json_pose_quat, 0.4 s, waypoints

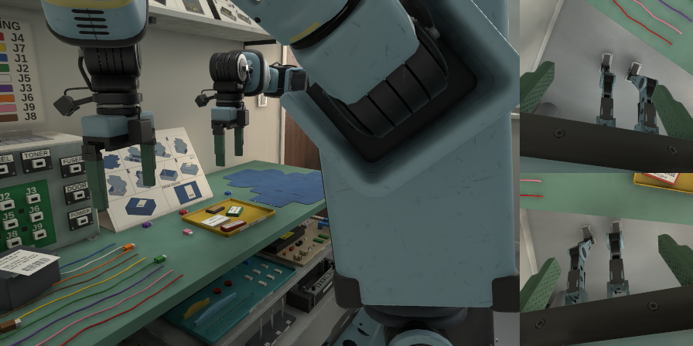R 339 -136 263, 0 0 -100, 0 -100 0, 110. L 387 193 272, 0 0 -100, 0 -100 0, 110. Base. Camera 27 639 441, 28 -92 -26, -96 -29 0
{"right": {"position": [0.339, -0.136, 0.263], "rotation": [0.001, 1.000, 0.000, 0.000], "gripper": 0.110}, "left": {"position": [0.387, 0.193, 0.272], "rotation": [0.000, 1.000, 0.000, 0.000], "gripper": 0.110}, "base": [0.000, 0.000, 0.000]}

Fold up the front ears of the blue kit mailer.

{"right": {"position": [0.339, -0.137, 0.263]}, "base": [-0.010, -0.050, -0.024]}
